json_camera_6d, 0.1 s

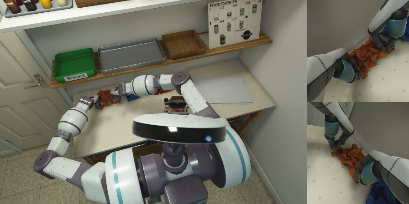R -299 -13 1489, 3 58 81, -71 -56 42, 0, tips 22 60 151, 30 73 153, 6 67 153. L -452 38 1455, 2 58 81, 17 80 -58, 0, tips 19 -55 153, 33 -58 153, 5 -61 154. Base. Camera 2036, -2 -58 -81
{"right": {"position": [-0.299, -0.013, 1.489], "rotation": [-0.702, 0.591, -0.397, -0.711, -0.561, 0.423], "gripper": 0.000, "thumb": [0.022, 0.060, 0.151], "index": [0.030, 0.073, 0.153], "middle": [0.006, 0.067, 0.153]}, "left": {"position": [-0.452, 0.038, 1.455], "rotation": [0.984, -0.153, 0.086, 0.175, 0.799, -0.576], "gripper": 0.000, "thumb": [0.019, -0.055, 0.153], "index": [0.033, -0.058, 0.153], "middle": [0.005, -0.061, 0.154]}, "base": [0.000, 0.000, 0.000]}

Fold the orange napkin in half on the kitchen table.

{"right": {"position": [-0.300, -0.012, 1.490], "rotation": [-0.702, 0.590, -0.399, -0.712, -0.559, 0.426], "gripper": 0.000, "thumb": [0.024, 0.077, 0.143], "index": [0.030, 0.061, 0.148], "middle": [0.007, 0.061, 0.150]}, "left": {"position": [-0.453, 0.039, 1.457], "rotation": [0.984, -0.153, 0.085, 0.174, 0.797, -0.579], "gripper": 0.000, "thumb": [0.022, -0.052, 0.153], "index": [0.030, -0.064, 0.154], "middle": [0.005, -0.064, 0.154]}, "base": [0.000, 0.000, 0.000]}
